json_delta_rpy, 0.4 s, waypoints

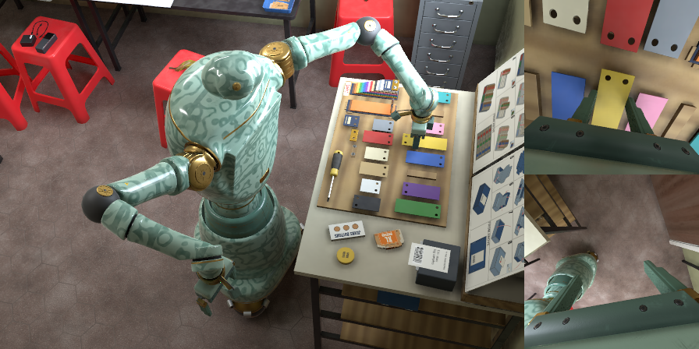R 317 -474 228, 0 0 -100, 0 -100 0, 110. L 533 403 29, 0 0 -100, -29 96 0, 51. Base. Camera 871 -901 1701, -36 45 -82, 85 51 -9

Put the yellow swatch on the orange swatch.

{"right": {"position": {"x": 0.0, "y": -0.1, "z": 0.0}}, "left": {"position": {"x": -8.0, "y": 4.3, "z": 21.9}, "rotation": {"roll": 0.0, "pitch": 0.0, "yaw": -3.5}, "grip": 0.38}, "base": {"forward": 0.0, "left": -0.1, "turn_left": 0.0}}
